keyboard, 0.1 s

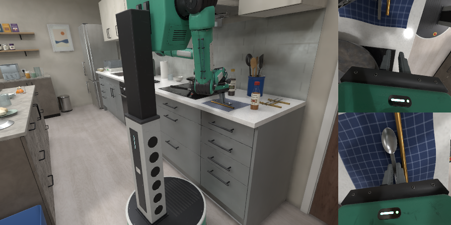R 370 394 1277, 11 98 -18, -86 0 -52, 9. L 229 277 1385, -2 100 3, -86 0 -51, 20. Base. Camera 414, -2 34 94, 100 5 0

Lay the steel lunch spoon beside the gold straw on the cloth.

R> x9
